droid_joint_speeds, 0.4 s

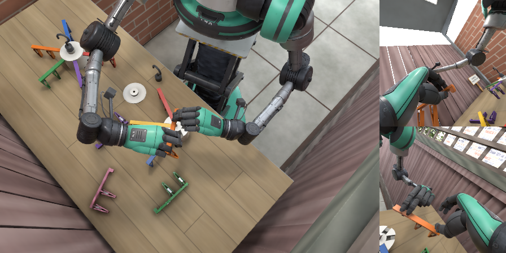R joints 70 15 -49 65 115 -85 -63, 492 56 255, -21 42 -88, -25 85 47, 32, tips 15 23 125, 24 70 125, 6 70 125, -10 40 66, -21 39 60. L joints -1 23 -7 117 119 -54 -80, 398 37 209, 28 -88 -38, -9 37 -92, 4, tips 14 -39 125, 21 -57 126, 3 -58 126, -9 -40 66, -21 -39 60. Torso joints 305. Base. Camera 686 213 1023, -32 -15 -94, -42 91 0

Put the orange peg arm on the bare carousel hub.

[0.01, -0.01, -0.01, -0.02, 0.00, 0.00, 0.00, 0.66, 0.000, 0.000, 0.000, 0.000, 0.000, 0.000, 0.000, 0.000, 0.000, 0.000, 0.000, 0.000, 0.000, 0.000, 0.000, 0.00, 0.00, 0.01, -0.01, 0.01, -0.01, 0.00, 1.00, 0.006, -0.025, -0.012, 0.000, 0.000, 0.000, 0.004, 0.006, -0.002, 0.000, 0.000, 0.000, 0.000, 0.000, 0.000, 0.000, 0.000, 0.000, 0.000]
